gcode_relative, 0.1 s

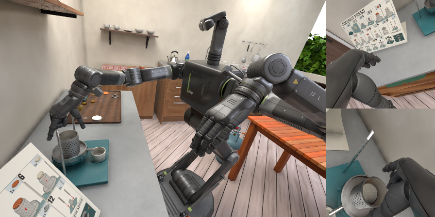R 685 -3 162, 0 0 -100, 94 35 0, 72, tips 15 -12 123, 16 105 124, 6 44 74, -10 40 66, -22 39 60. L 344 367 294, 0 0 -100, -100 1 0, 96, tips 15 12 123, 21 -106 124, 4 -106 125, -13 -107 122, -28 -104 102. Base. Camera 657 587 535, -50 -76 -42, -86 49 13

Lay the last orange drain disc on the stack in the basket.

T1 G91 G1 X-0.1 Y-1.0 Z10.1 A0.0 B0.0 C0.0 S52.8
T1 M100 (thumb) 1.0 4.2 -0.8
T1 M100 (index) 1.0 -5.5 0.1
